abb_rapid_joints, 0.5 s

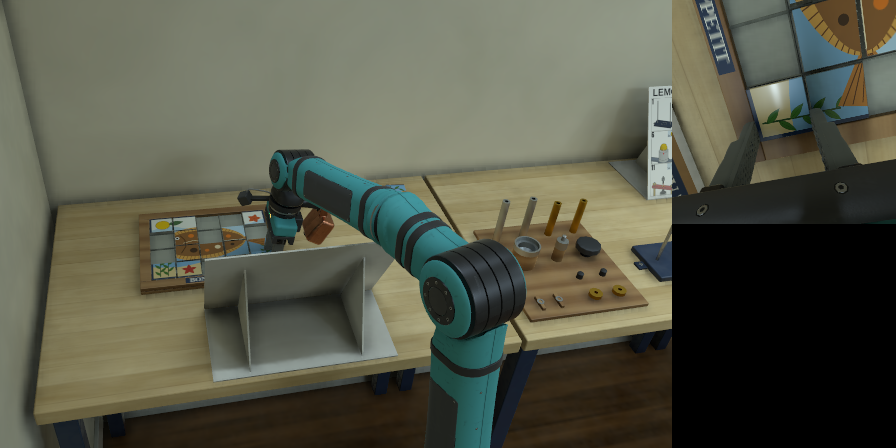R joints -27 4 104 11 69 103, 609 323 34, -3 19 -98, 99 17 0, 50. Base. Camera -539 313 1010, 79 -9 -61, -6 -100 7
MoveAbsJ [-26.7,3.7,104.1,11.5,69.2,103.1], vmax, fine, tool0;
g_MoveTo 49.8;
Set_base [0.0,0.0,0.0];

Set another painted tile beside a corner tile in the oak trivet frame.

g_MoveTo 60.8;
Set_base [0.0,-0.1,0.0];
